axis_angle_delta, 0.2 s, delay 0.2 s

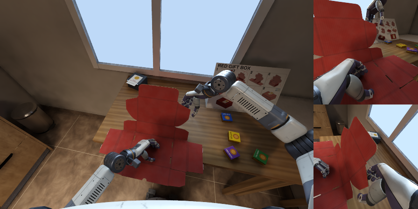R 521 -161 190, -33 12 -94, 83 51 -23, 51, tips 15 14 125, 21 79 126, 4 80 125, -12 81 122, -27 82 109. L 369 8 25, -6 -62 -78, -94 30 -17, 51, tips 15 -14 124, 21 -79 126, 4 -80 125, -13 -80 122, -27 -82 109. Base. Head 0 50. Camera 123 0 709, 65 0 -76, 0 -100 0

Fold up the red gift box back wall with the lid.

right position: -4.2 1.4 -1.1; rotation: 0.30 -0.19 0.93 18.1; gripper: 5.0; thumb: 0.0 0.1 0.0; index: 0.0 -0.2 0.0; middle: 0.0 0.0 0.0; ring: 0.0 -0.1 0.0
left position: 0.0 0.1 -1.1; rotation: 0.19 0.97 -0.16 2.1; gripper: 5.1; thumb: 0.0 0.0 0.0; index: 0.0 0.0 0.0; middle: 0.0 0.0 0.0; ring: -0.6 -0.8 0.2
base: 0.0 0.0 0.0
